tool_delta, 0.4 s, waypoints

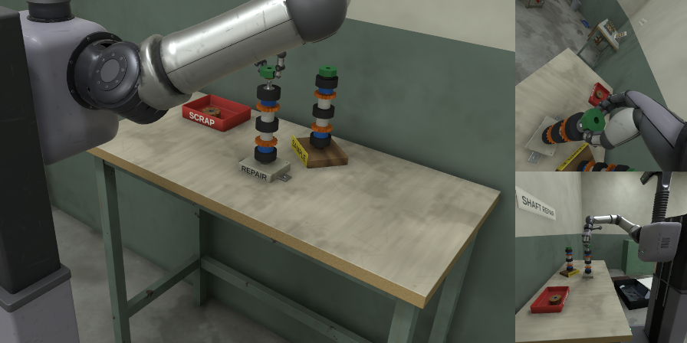R 42 358 1084, 0 100 0, -61 0 79, 34, tips 13 15 104, 20 61 106, 6 62 105, -8 36 47. Base. Camera 1396, 2 48 87, 100 -4 0

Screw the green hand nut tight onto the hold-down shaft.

R499501510500500500485t501512498i498494499m500494498r500500500 B500500500
